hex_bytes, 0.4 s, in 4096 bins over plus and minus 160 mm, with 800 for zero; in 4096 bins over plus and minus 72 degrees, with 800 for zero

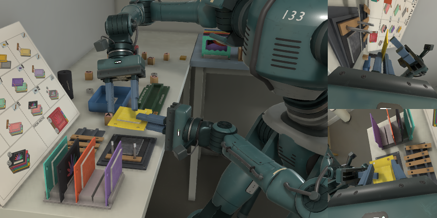R -93 384 848, 7 81 -59, -97 19 15, 49. L -48 425 862, -93 -2 36, 4 -100 3, 7. Base. Camera 517, 1 42 91, 100 -2 0

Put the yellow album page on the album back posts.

8178268E572680276415D7EC78780D8228017F9FFF800800800
